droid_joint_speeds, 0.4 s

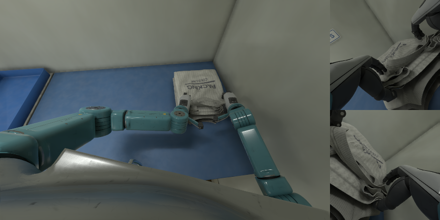R joints 14 18 -22 98 -11 -47 26, 549 -217 82, 38 -13 -92, 92 10 37, 61, tips 15 9 125, 21 84 125, 4 85 126. L joints 45 12 -84 90 -17 -75 94, 493 -20 80, 37 -10 -92, -93 -6 -37, 60, tips 16 -9 124, 21 -84 125, 4 -85 125. Torso joints 388. Base. Head 12 58. Camera 110 14 630, 52 11 -85, 21 -98 0

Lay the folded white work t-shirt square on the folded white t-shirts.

[0.08, -0.03, -0.03, -0.01, 0.04, -0.22, -0.06, 0.37, 0.000, 0.000, 0.000, 0.000, 0.000, 0.000, 0.000, 0.000, 0.000, 0.03, 0.05, 0.05, 0.05, 0.19, 0.12, -0.09, 0.37, 0.000, 0.000, 0.000, 0.000, 0.000, 0.000, 0.000, 0.000, 0.000, 0.000, 0.000, 0.000, 0.000, 0.00, 0.00]
